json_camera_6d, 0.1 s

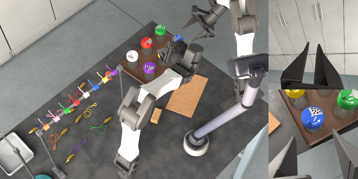R 246 -256 1906, -64 63 45, -47 -78 42, 75. L 109 -153 1702, -50 -62 60, -83 16 -53, 18. Camera 2368, -4 -55 -84
{"right": {"position": [0.246, -0.256, 1.906], "rotation": [-0.610, -0.054, -0.791, -0.472, -0.777, 0.416], "gripper": 0.075}, "left": {"position": [0.109, -0.153, 1.702], "rotation": [-0.236, 0.768, 0.595, -0.832, 0.156, -0.532], "gripper": 0.018}}

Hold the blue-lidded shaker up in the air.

{"right": {"position": [0.245, -0.255, 1.908], "rotation": [-0.618, -0.097, -0.781, -0.442, -0.778, 0.446], "gripper": 0.075}, "left": {"position": [0.162, -0.144, 1.700], "rotation": [-0.269, 0.675, 0.687, -0.860, 0.153, -0.487], "gripper": 0.018}}
